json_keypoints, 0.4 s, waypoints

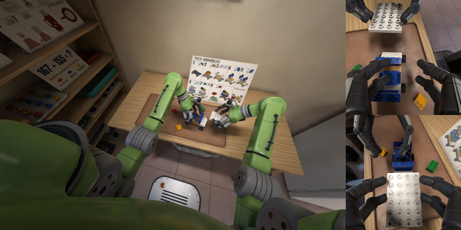R 519 -123 138, 13 63 -76, 98 -21 0, 56, tips 18 -37 136, 18 36 136, -18 37 136, -18 -37 135. L 505 -11 120, -12 -56 -82, -98 21 0, 50, tips 18 33 147, 18 -33 147, -18 -33 146, -18 33 146. Base. Head 15 56. Camera 102 18 697, 54 15 -83, 26 -96 0
{"right": {"points": [503.3, -199.1, 229.7, 482.0, -115.2, 138.2, 556.7, -131.5, 137.9], "thumb": [18.0, -36.5, 136.0], "index": [18.4, 35.9, 136.0], "middle": [-18.4, 37.2, 135.8], "ring": [-18.4, -37.0, 135.5]}, "left": {"points": [519.3, 56.0, 218.2, 470.8, -4.2, 120.0, 539.3, -18.7, 120.0], "thumb": [18.4, 33.1, 146.6], "index": [18.4, -32.9, 146.7], "middle": [-18.4, -32.9, 146.4], "ring": [-18.4, 33.1, 146.4]}, "base": [0.0, 0.0, 0.000], "head": [0.266, 0.970]}

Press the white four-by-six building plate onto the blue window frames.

{"right": {"thumb": [18.0, -36.4, 136.0], "index": [18.4, 36.2, 136.0], "middle": [-18.4, 21.2, 132.8], "ring": [-18.4, -22.0, 132.5]}, "left": {"points": [519.7, 56.5, 213.7, 471.0, -3.7, 115.5, 539.4, -18.2, 115.4], "thumb": [18.4, 33.3, 146.6], "index": [18.4, -33.2, 146.7], "middle": [-18.4, -33.3, 146.8], "ring": [-18.4, 33.2, 146.8]}, "base": [0.1, 0.0, 0.000]}
